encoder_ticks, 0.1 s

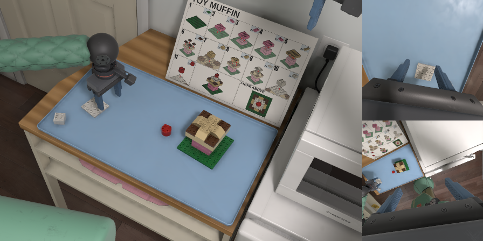R joints 3 136 29 94 142 -109 53, 519 -428 581, 0 0 -100, -48 -88 0, 110. L joints 100 40 -93 112 98 -90 -48, 698 96 70, 0 -1 -100, -87 50 0, 64. Torso joints 447. Camera -104 -216 1079, 60 6 -79, 17 -98 5
2086,3601,2376,3120,3669,811,2655,110,3190,2503,991,3325,3167,1024,1503,64,447

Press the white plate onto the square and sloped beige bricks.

2086,3600,2375,3121,3668,811,2655,110,3176,2542,979,3330,3146,1030,1460,64,448
